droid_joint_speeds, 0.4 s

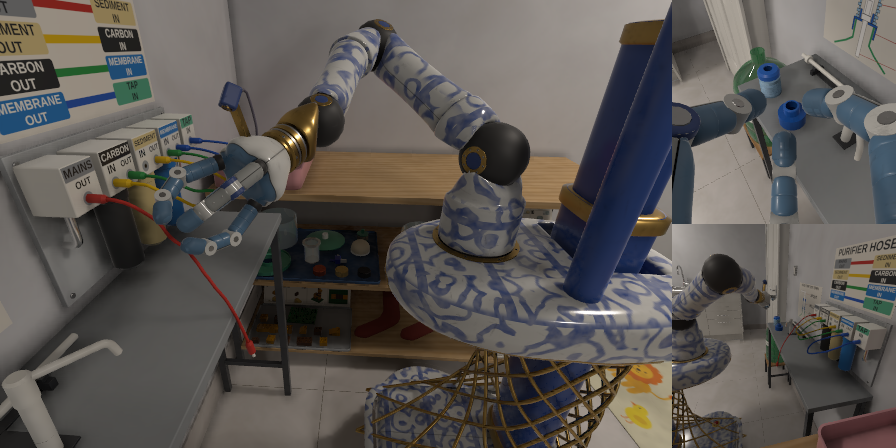R joints 53 61 92 137 11 -19 51, 470 297 1059, 47 84 -26, 65 -53 -54, 28, tips 0 -22 146, 19 11 147, -19 11 147. Torso joints 494. Base. Camera 297 602 1226, 5 -89 -46, -100 -6 1

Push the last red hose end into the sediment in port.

[-0.13, -0.01, -0.19, 0.00, -0.75, 0.41, 0.41, 0.80, 0.000, 0.000, 0.000, 0.000, 0.000, 0.000, 0.000, 0.000, 0.000, 0.002, 0.000, 0.000, 0.000]
